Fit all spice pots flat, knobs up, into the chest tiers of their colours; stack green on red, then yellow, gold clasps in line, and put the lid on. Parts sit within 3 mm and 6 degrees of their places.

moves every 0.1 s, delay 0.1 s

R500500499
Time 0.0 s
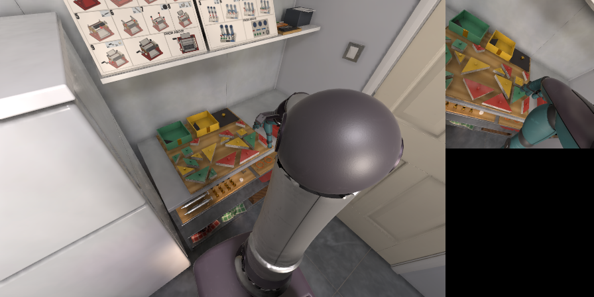C547 R542620379500600500467500594096t515488623i521606624m504606625r487607622l472604602e526529280

R501497499
R501491499e500492500
R501482500e500483500
R500474500e500476499
R500469499e500474498
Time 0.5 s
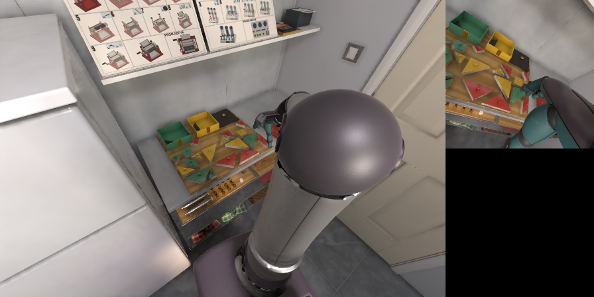C547 R542619379500600500467500594096t515488623i521606624m504606625r487607622l472604602e526529280

R500468499e500473497
R501470499e500473499
R501472499e500473500
R500474499e500473501
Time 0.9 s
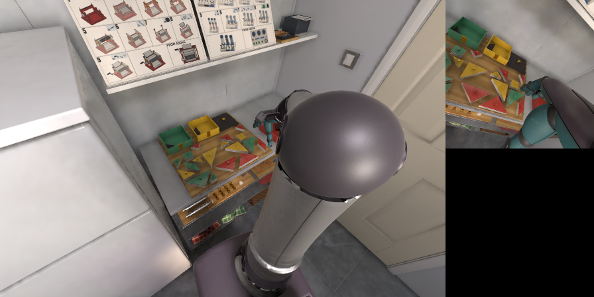C547 R542618379500600500467500594096t515488623i521606624m504606625r487607622l472604602e526529279

R500473499e500473500
R500474499e500473501
R501478499e500473503
R500486499e500479504
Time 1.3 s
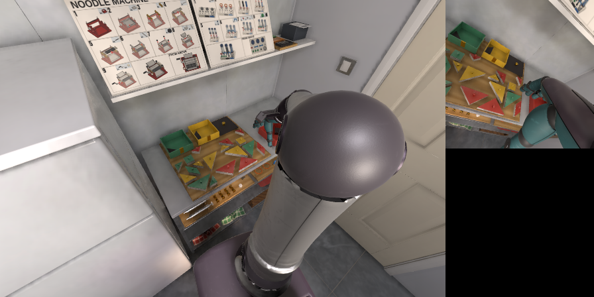C547 R542618379500600500467500594096t515488623i521606624m504606625r487607622l472604602e526529279

hold
hold
hold
hold
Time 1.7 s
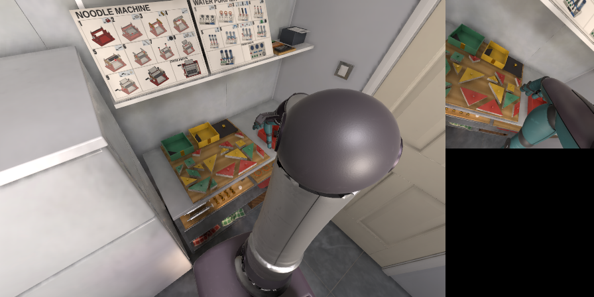C547 R542620379500600500467500594096t515488623i521606624m504606625r487607622l472604602e526529280

R501498500 B502496502
B508488508
B516478515
B523468521
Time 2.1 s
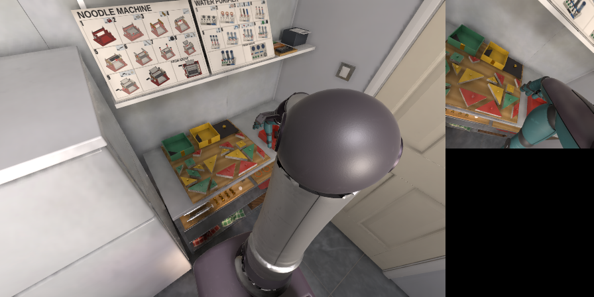C547 R542619379500600500467500594096t515488623i521606624m504606625r487607622l472604602e526529280

B529459527
B534452531
B536449534
B537448535
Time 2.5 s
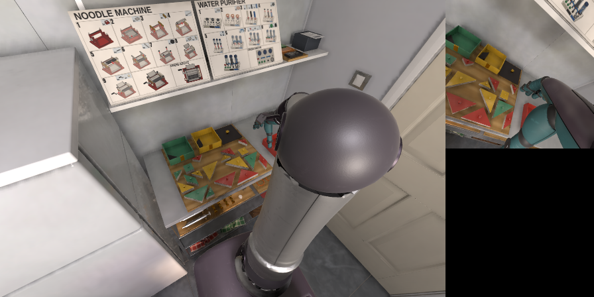C547 R542620379500600500467500594096t515488623i521606624m504606625r487607622l472604602e525529278

B537449534
B535452532
B531457529
B525464524
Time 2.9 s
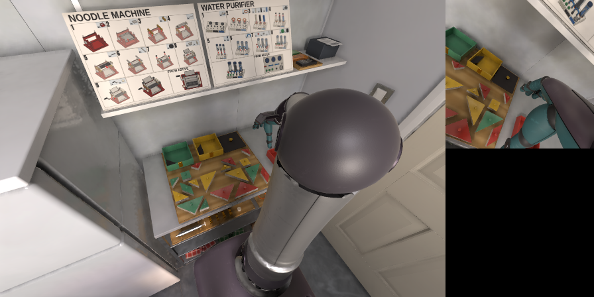C547 R541620379500600500467500594096t515488623i521606624m504606625r487607622l472604602e524529277

R499499497 B519473518
B511483511
hold
hold
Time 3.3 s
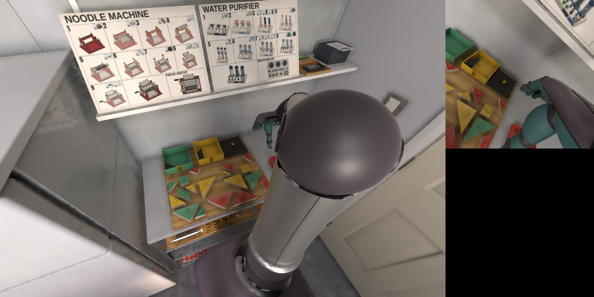C548 R541620378500600500467500594096t515488623i521606624m504606625r487607622l472604602e525529278

hold
hold
hold
hold
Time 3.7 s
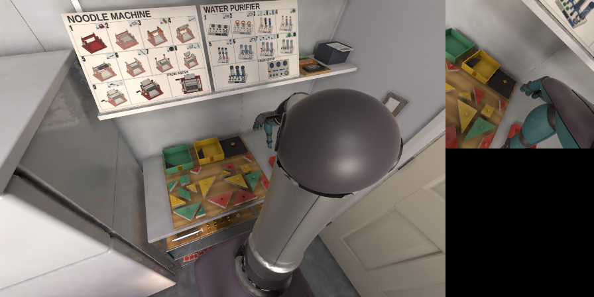C547 R542620379500600500467500594096t515488623i521606624m504606625r487607622l472604602e526529280

hold
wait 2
Ri499500500m500491500r500498500
Ri497500500m500470494r500475500l501490505
Ri495500500m501447474r501445484l504460505
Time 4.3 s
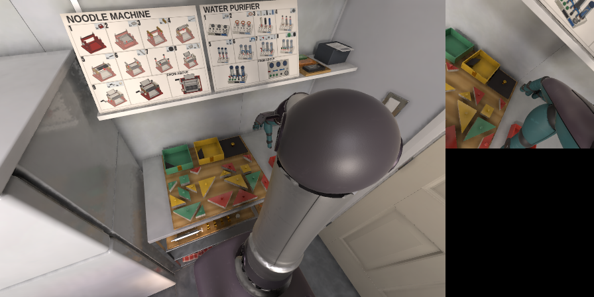C547 R542620379500600500467500594096t515488623i521606624m504605625r487606622l472604602e526529280

Ri495500500m502449453r502440459l507438484
Rm502469457r503461446l506447457
Rr502486464l503474456
Rr501498487l500497472
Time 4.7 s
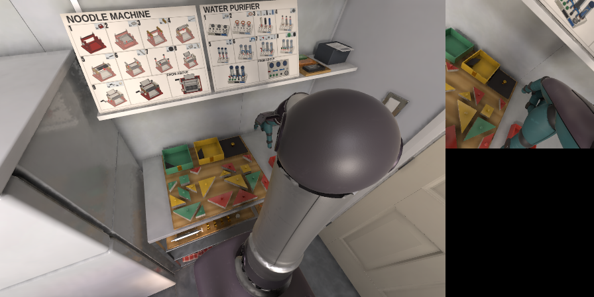C547 R542620379500600500467500594072t515488623i516605624m506545583r489541584l478542589e526529280

Rm500500497r500500498l500500493
Rm500500499r500501496l500501496
hold
Rr500500498l501500498
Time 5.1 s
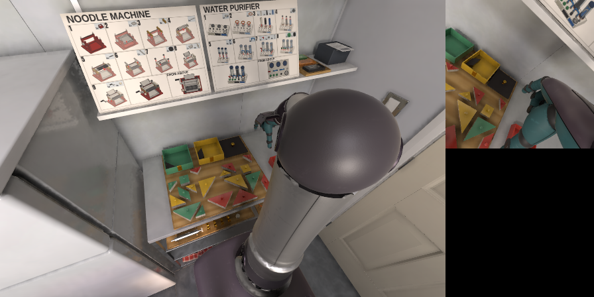C547 R542620379500600500467500594072t515488623i515605624m506544575r490540570l478538562e526529280

Rr500500499l501500499
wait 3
R498506501500498499500t500510502i500484502
R495513504501496498500t500512502i500483502
R489526509502492496500t500512501i500485501
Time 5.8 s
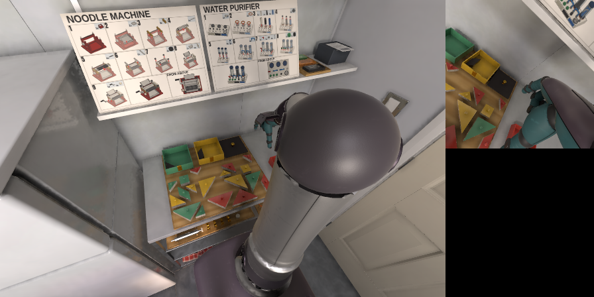C547 R542620379500600500467500594068t515490624i515602625m506544575r490540566l479539560e526529280

R484537513503489495500t500510500i500489500
R480546516503486493500t500509500i500489500
R478550518504485493500t500510500i500489500
R477552518505484493500t500510500i500489500
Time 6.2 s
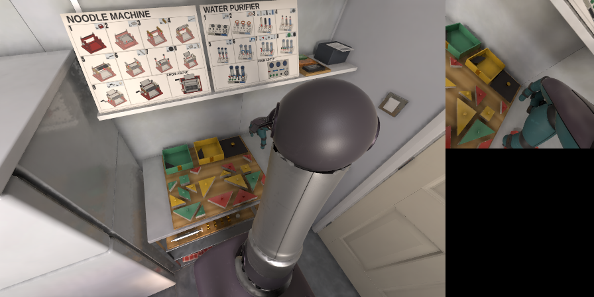C547 R537631383506600503456500590044t515504625i515582626m506544575r490540566l479539560e527530289

R477552518505484493500t500509500i500488500
R477553517506484493500t500508500i500494500
R478552518506484493500t500509500i500494500
R478552518507483493500t500510500i500496500
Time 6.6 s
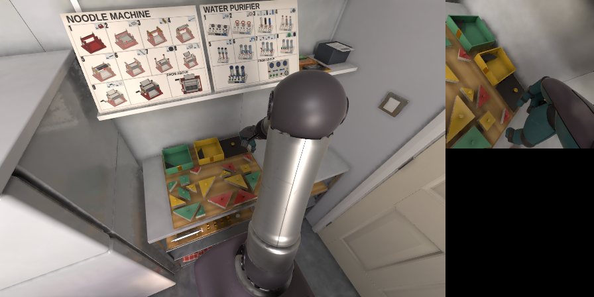C547 R530649390513599509440500580026t515516625i515570626m506544574r490540566l479539560e530535304

R478552518507483494500t500502499i500495499
R478552517507483494500t501512497i502485496m500500498r500500498l500500498e526533546
R479551516507484495500t500504499i500497499m500500499r499500500l500501500e519536546
R480547516507485495500t501513498i501491498m500500498r500500498l500500499e504535543
